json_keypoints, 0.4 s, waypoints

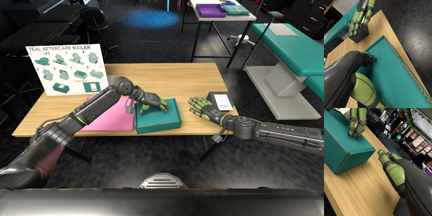R 429 -200 874, 30 18 -94, 79 51 35, 30, tips 55 104 74, 27 143 97, 4 154 101, -17 145 97, -40 123 85. L 450 41 894, 1 -2 -100, -13 99 -2, 96, tips 15 17 120, 21 -111 122, 4 -111 123, -13 -112 119, -28 -109 99. Base. Head 0 54. Camera 95 -1 1430, 58 0 -81, 0 -100 0
{"right": {"points": [393.4, -221.9, 986.3, 409.8, -212.4, 865.3, 448.8, -187.1, 882.7], "thumb": [55.1, 103.8, 74.1], "index": [26.9, 143.2, 97.1], "middle": [4.0, 153.7, 101.4], "ring": [-17.3, 144.8, 96.9], "little": [-40.4, 123.2, 84.8]}, "left": {"points": [448.4, 43.9, 1013.7, 441.9, 98.9, 892.4, 457.4, -16.1, 894.9], "thumb": [15.3, 17.3, 120.3], "index": [21.0, -110.6, 121.7], "middle": [3.8, -110.7, 122.7], "ring": [-12.9, -111.9, 119.0], "little": [-28.2, -108.7, 99.3]}, "base": [0.0, 0.0, 0.000], "head": [-0.001, 0.948]}

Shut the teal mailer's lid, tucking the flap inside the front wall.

{"right": {"points": [393.8, -221.7, 985.9, 410.0, -212.2, 864.8, 449.3, -186.8, 882.3], "thumb": [55.1, 103.8, 74.2], "index": [26.4, 143.1, 97.2], "middle": [4.1, 154.0, 101.4], "ring": [-17.7, 145.4, 96.2], "little": [-40.4, 123.0, 84.5]}, "left": {"points": [448.0, 48.1, 1025.6, 440.0, 104.7, 905.2, 457.3, -10.0, 906.0], "thumb": [15.0, 11.7, 122.3], "index": [21.0, -104.6, 123.7], "middle": [3.7, -106.8, 124.2], "ring": [-12.9, -106.0, 120.4], "little": [-28.4, -103.0, 102.2]}, "base": [0.1, 0.0, 0.000], "head": [0.000, 0.948]}
